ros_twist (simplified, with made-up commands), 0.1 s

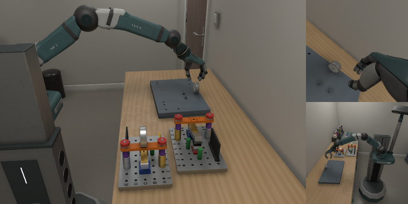R 196 -727 156, 10 -3 -99, 3 -100 3, 31, tips 15 24 124, 21 70 125, 4 70 125. Base. Camera -880 -467 596, 88 -5 -46, -6 -100 -2

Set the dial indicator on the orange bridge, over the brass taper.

twist: {linear: {x: 0.184, y: -0.074, z: -0.033}, angular: {x: -0.03, y: -0.16, z: 0.10}}
gripper: {position: 0.031}
thumb: {thumb_x: 0.000, thumb_y: 0.000, thumb_z: 0.000}
index: {index_x: 0.000, index_y: 0.000, index_z: 0.000}
middle: {middle_x: 0.000, middle_y: 0.000, middle_z: 0.000}
cmd_vel: {linear: {x: 0.000, y: 0.000}, angular: {z: 0.00}}
